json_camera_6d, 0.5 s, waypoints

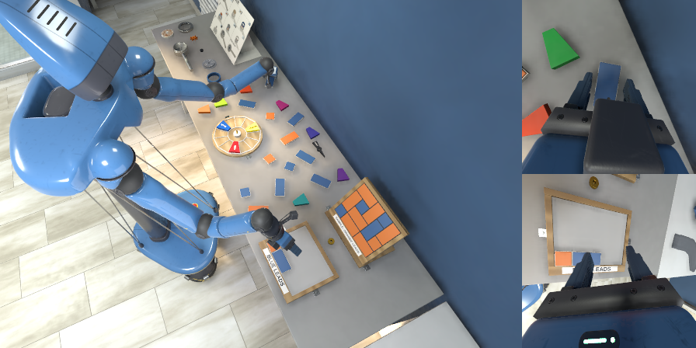R 114 273 1196, 49 55 67, 58 36 -73, 59. L 54 -575 1872, 12 -5 99, 98 14 -11, 59. Base. Camera 2178, -2 -51 -86
{"right": {"position": [0.114, 0.273, 1.196], "rotation": [0.644, -0.751, 0.145, 0.584, 0.360, -0.727], "gripper": 0.059}, "left": {"position": [0.054, -0.575, 1.872], "rotation": [0.135, -0.989, -0.065, 0.984, 0.142, -0.109], "gripper": 0.059}, "base": [0.000, 0.000, 0.000]}

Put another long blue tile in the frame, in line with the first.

{"right": {"position": [0.114, 0.273, 1.197], "rotation": [0.643, -0.751, 0.146, 0.585, 0.359, -0.727], "gripper": 0.059}, "left": {"position": [0.056, -0.565, 1.892], "rotation": [0.147, -0.987, -0.064, 0.983, 0.153, -0.106], "gripper": 0.059}, "base": [0.000, 0.000, 0.000]}
